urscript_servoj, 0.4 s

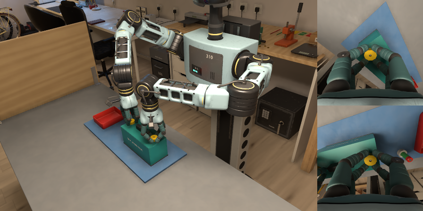R joints 127 16 -131 91 129 -65 157, 488 -76 124, 0 0 -100, -23 -97 0, 6, tips 19 -10 131, 19 12 132, -19 11 131, -19 -11 131. L joints 96 28 -92 92 96 -91 -154, 486 80 123, 0 0 -100, 79 -61 0, 4, tips 19 10 131, 19 -11 131, -19 -11 131, -19 13 132. Torso joints 670. Base. Camera 916 725 753, -49 -68 -53, -78 62 -8
servoj([2.2167, 0.2775, -2.2894, 1.5929, 2.2440, -1.1366, 2.7334]) # right
rq_move(242) # right
set_thumb([0.019, -0.010, 0.131]) # right
set_index([0.019, 0.012, 0.132]) # right
set_middle([-0.019, 0.011, 0.131]) # right
set_ring([-0.019, -0.011, 0.131]) # right
servoj([1.6825, 0.4924, -1.5990, 1.6078, 1.6673, -1.5921, -2.6818]) # left
rq_move(246) # left
set_thumb([0.019, 0.010, 0.131]) # left
set_index([0.019, -0.011, 0.131]) # left
set_middle([-0.019, -0.011, 0.131]) # left
set_ring([-0.019, 0.013, 0.132]) # left
set_torso([0.670])
set_base([0.000, 0.000, 0.0000])

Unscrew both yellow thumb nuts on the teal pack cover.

rq_move(255) # right
set_thumb([0.019, 0.005, 0.124]) # right
set_index([0.019, -0.012, 0.118]) # right
set_middle([-0.019, -0.012, 0.119]) # right
set_ring([-0.019, 0.011, 0.119]) # right
rq_move(254) # left
set_thumb([0.019, -0.001, 0.127]) # left
set_index([0.019, 0.004, 0.125]) # left
set_middle([-0.019, 0.004, 0.125]) # left
set_ring([-0.019, -0.001, 0.126]) # left
set_base([0.000, 0.000, 0.0002])
